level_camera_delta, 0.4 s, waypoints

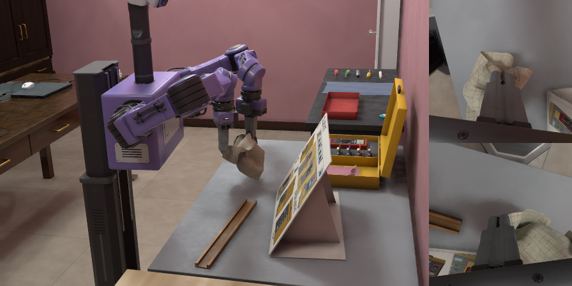R 3 601 1726, -3 100 1, -17 -2 99, 2. L 97 602 1848, -3 100 0, 87 3 -49, 3. Base. Camera 756, -1 32 95, 100 4 0

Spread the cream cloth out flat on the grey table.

R492446533502461502498 L488445553502491502503 B500500500
